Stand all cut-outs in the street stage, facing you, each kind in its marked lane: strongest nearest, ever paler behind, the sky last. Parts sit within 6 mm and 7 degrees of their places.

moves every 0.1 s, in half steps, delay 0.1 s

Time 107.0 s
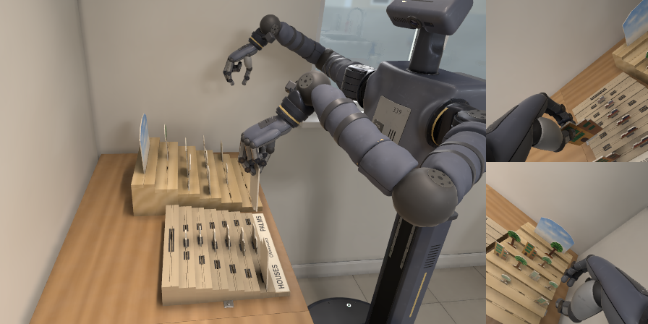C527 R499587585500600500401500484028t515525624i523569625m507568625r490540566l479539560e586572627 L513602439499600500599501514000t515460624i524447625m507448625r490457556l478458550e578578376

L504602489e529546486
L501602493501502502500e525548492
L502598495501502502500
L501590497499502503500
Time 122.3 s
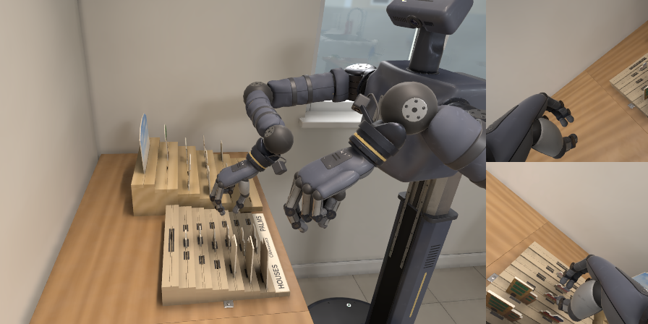C527 R497636454494600499402494483019t516530624i524564625m507564625r490541564l478540557e516586537 L533587373500600500599500515019t515470624i524436625m507436625r490460566l479461560e627572356

R473482606501500497500l500500502e504486606
R472484604501500497500r500499501l500500501e512486604
R470488605500502496500r500499501e520486606
R471490607e527486598
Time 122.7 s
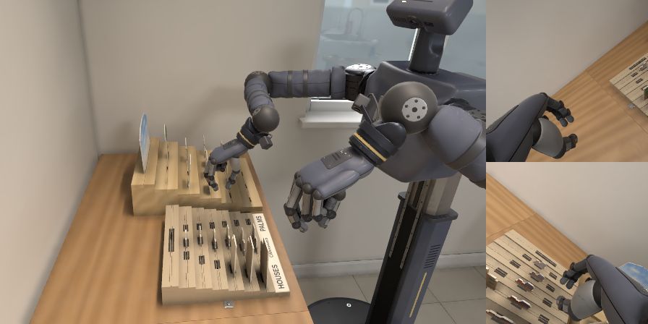C527 R492632475495600499402495483019t516530624i524564625m507564625r490541565l478540559e517583561 L533587373500600500599500515019t515470624i524436625m507436625r490460566l479461560e627572356

R471494607503500496500e534486597
R471494607503500496500
R471496607l500500501
R472502604501500497500
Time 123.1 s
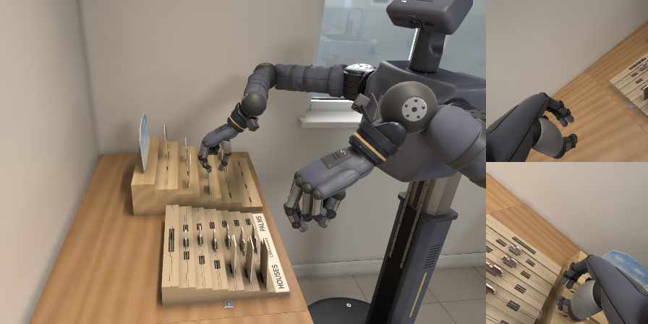C527 R485630501498600500401498484019t516530624i524564625m507564625r490540566l478539559e524580583 L533587373500600500599500515019t515470624i524436625m507436625r490460566l479461560e627572356

R473506597
R478514581501502497500
R483522560
R489530532500500500500e516498519
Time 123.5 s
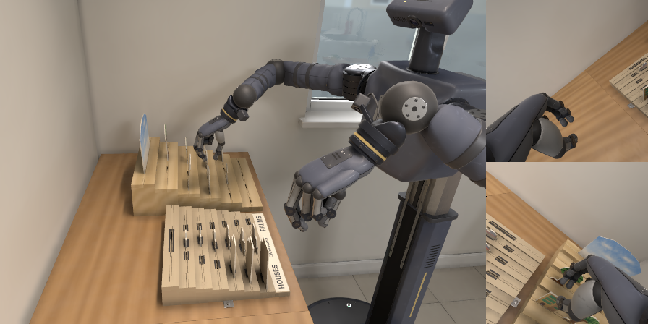C527 R480632519500600500401500484019t516530624i524564625m507564625r490540566l478539560e534580598 L533587373500600500599500515019t515470624i524436625m507436625r490460566l479461560e627572356

R497532513e504500504
R499520503e504508503 Le503494501
Re499502498
hold
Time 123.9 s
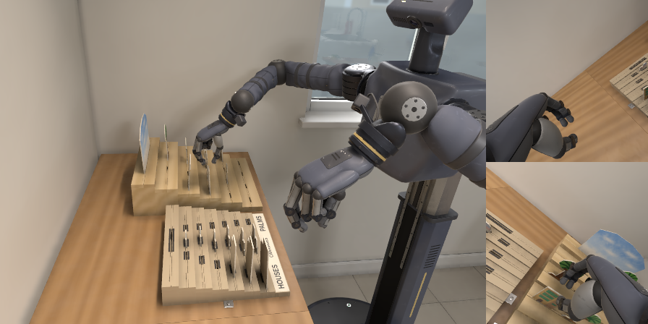C527 R478638523500600500401500484019t516530624i524564625m507564625r490540566l478539560e537580601 L533587372500600500599500515019t515470624i524436625m507436625r490460566l479461560e627572356

hold
R500514500
R501530502
R503538501
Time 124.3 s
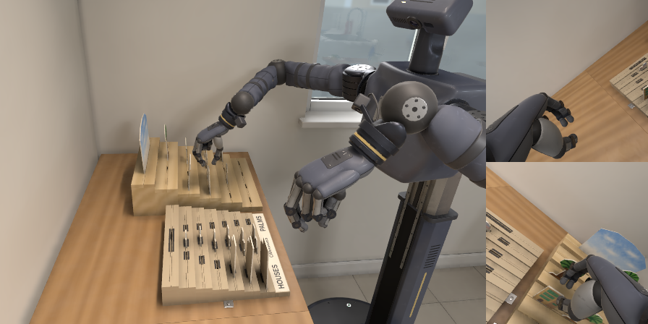C527 R478640523500600500401500484019t516530624i524564625m507564625r490540566l478539560e536580601 L533587373500600500599500515019t515470624i524436625m507436625r490460566l479461560e627572356

R500540500t499503501i500496500m499496500
R500534500i500495500m499495500
R500526500t500504500i500495500m500495500
R502514499t500506500i500495500m500495500
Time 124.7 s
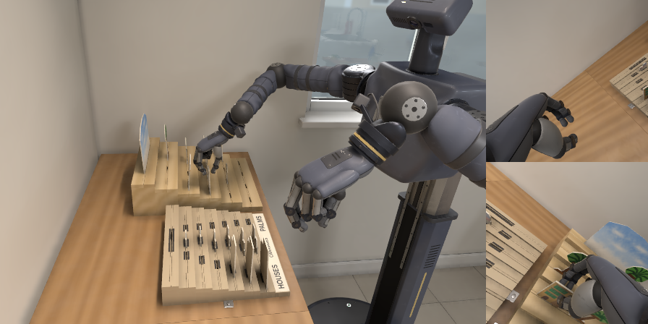C527 R479647523500600500401500484014t515531625i524561625m506561625r490540566l478539560e536583600 L533587373500600500599500515019t515470624i524436625m507436625r490460566l479461560e627572356

Ri500495500m500495500
Rt500505500i500495500m500495500
Rt500505500i500494500m500495500
Rt500505500m500496500
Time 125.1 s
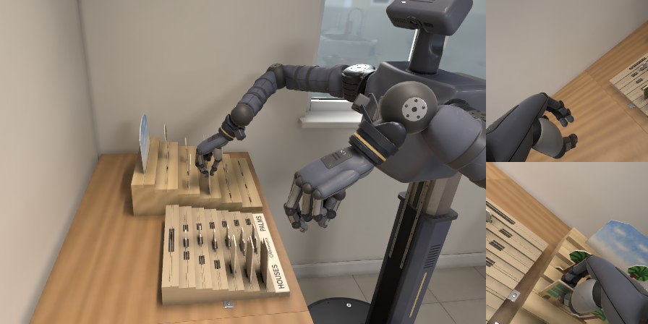C527 R479649523500600500401500484002t515538625i524554626m506554626r490540566l478539560e536584600 L533587373500600500599500515019t515470624i524436625m507436625r490460566l479461560e627572356

Rt500505498i499498499m500498499l501500499
Rt501512495i498496497m500496496r500500498l501500498
Rt502518492i497493496m499493495r500500497l501500497
R500498500r500500497
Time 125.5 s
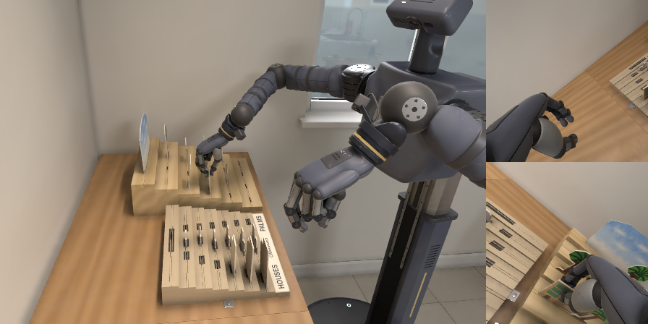C527 R479649523500600500401500484000t515539624i524553625m507553625r490540565l479539558e536584600 L533587373500600500599500515019t515470624i524436625m507436625r490460566l479461560e627572356

R500482500t502516494i498492497m499492496r500500497l500500497
R499464498r500500497
R503456492t502515494r500500497l500500498
R505458479r500500497l501501498
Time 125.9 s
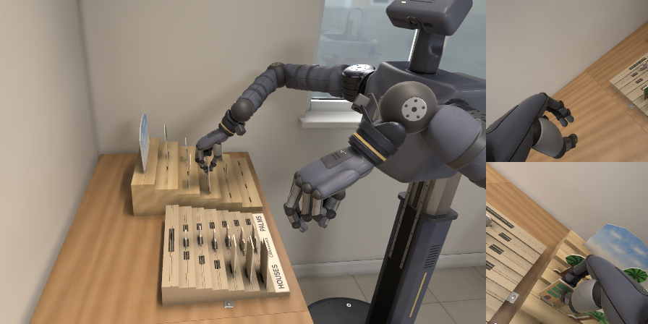C527 R479644523500600500401500484000t515540624i523553625m506553625r490540561l479540555e536583600 L533587373500600500599500515019t515470624i524436625m507436625r490460566l479461560e627572356

R507462452
R511468425501500502500r500501498l500501498
R514476408499500503500e452500432
R515480401499500503500e451496426
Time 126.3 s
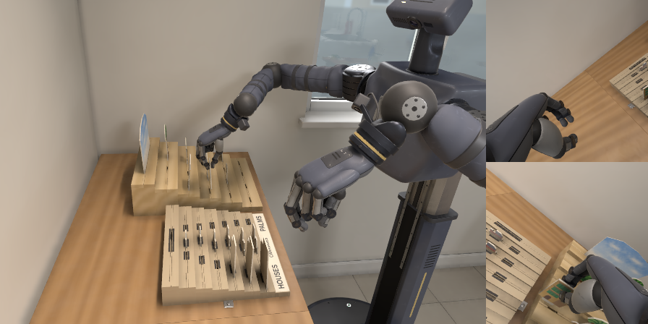C527 R481636511499600500401499484000t515540624i523553625m506553625r491540558l479541553e531582594 L533587373500600500599500515019t515470624i524436625m507436625r490460566l479461560e627572356

R515486401r499501499l500501498
R517490400501500502500
R516490398499500503500
R516492398499500503500r500501499
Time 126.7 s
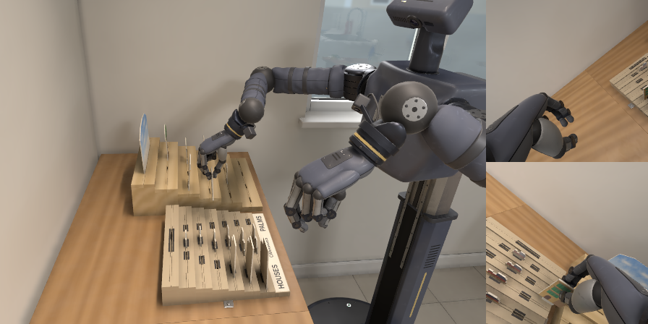C527 R484633492498600500401498484000t515540624i523553625m506553625r490541557l478542551e521582576 L533587373500600500599500515019t515470624i524436625m507436625r490460566l479461560e627571356

R517496400499500503500e475500403
R517500400499500503500e482498402
R517502400499500503500e489502403
R517508400499500503500
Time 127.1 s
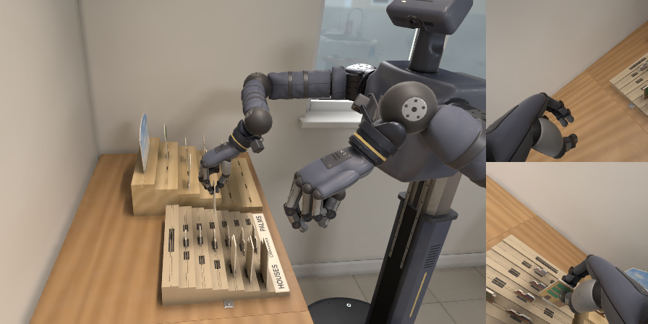C527 R487632466496600500401496484000t515540624i523553625m506553625r490542556l478542551e516583555 L533587373500600500599500515019t515470624i524436625m507436625r490460566l479461560e627571356

R515514401
R515520405499500503500
R514530421
R510538441499500503500e514514444
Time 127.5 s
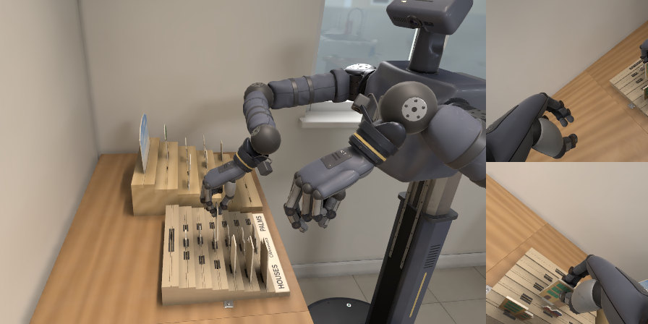C527 R491636445494600500401494485000t515540624i523553625m506553625r490542556l478542551e516586533 L533587373500600500599500515019t515470624i524436625m507436625r490460566l479461560e627571356

R505542466
R503542483
R502540495
R500532500
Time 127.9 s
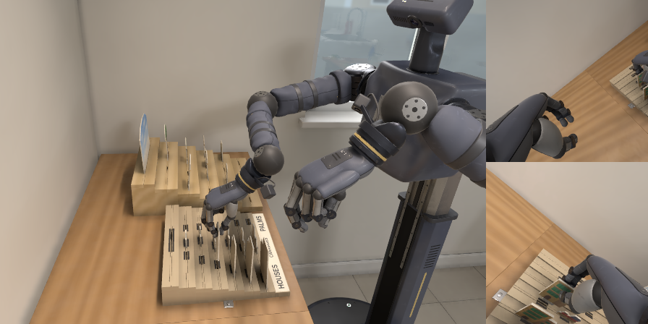C527 R492645438494600499401494485000t515540624i523553625m506553625r490542556l478542551e519590524 L533587373500600500599500515019t515470624i524436625m507436625r490460566l479461560e627571356

R500518500
hold
hold
hold
R499502503498498501500
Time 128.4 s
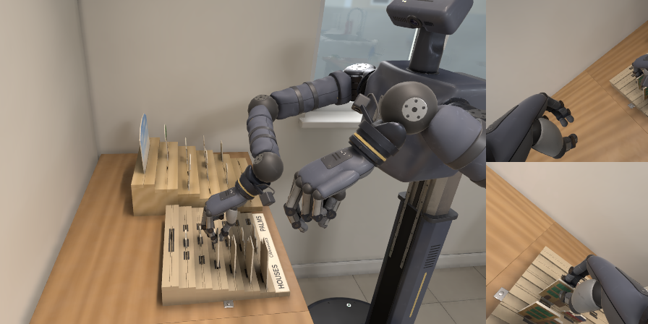C527 R492649438494600499401493485000t515540624i523553625m506553625r490542556l478542551e520592523 L533587373500600500599500515019t515470624i524436625m507436625r490460566l479461560e627571356

R502506504
R503508505498498501500
R501510502
R500510500
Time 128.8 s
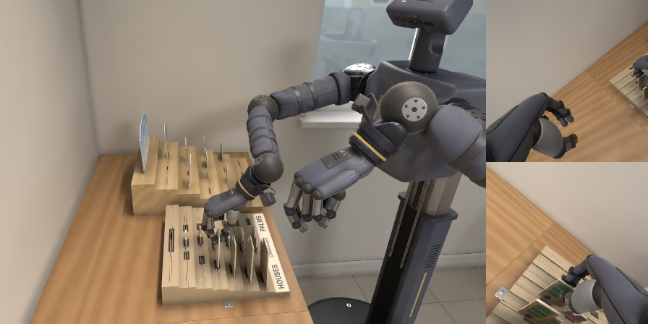C527 R492650439493600498402493483000t515540624i523553625m506553625r490542556l478542551e520593525 L533587373500600500599500515019t515470624i524436625m507436625r490460566l479461560e627571356

R502510499
R500508500
R500508500
R500510500
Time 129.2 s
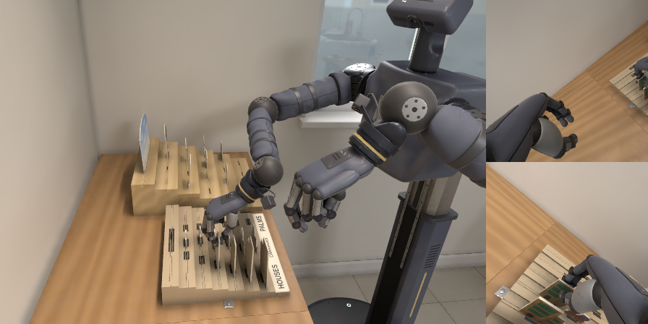C527 R492652439493600498402493483000t515540624i523553625m506553625r490542556l478542551e520594525 L533587373500600500599500515019t515470624i524436625m507436625r490460566l479461560e627571356

R500510500
R500506500
hold
hold
